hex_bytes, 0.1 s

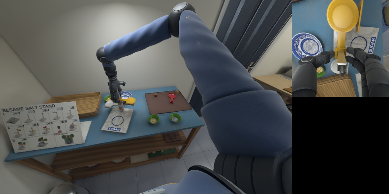R -227 531 610, 4 100 -3, -14 -3 -99, 32, tips 0 -28 176, 15 27 178, -15 27 178. Base. Head -22 40. Camera 701, 0 65 76, 100 0 0

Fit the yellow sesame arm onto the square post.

80D8087C1800800800B698007F4800800800800800800800800800800800800
